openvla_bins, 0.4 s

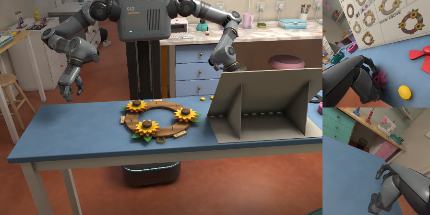R -374 -40 1134, 3 88 48, -43 45 -78, 26, tips 17 17 107, 27 76 109, 6 43 75, -13 40 67. L 382 -48 1285, 2 87 49, -76 -30 58, 12, tips 17 -26 107, 26 -65 108, 6 -43 75, -13 -41 67. Base. Camera 603, -2 -87 -49

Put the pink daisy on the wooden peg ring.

128 128 128 128 128 128 70 128 128 128 128 128 128 128 128 128 128 128 128 128 128 128 128 128 128 24 128 127 129 128 130 128 128 128 128 128 128 128 128 128 128
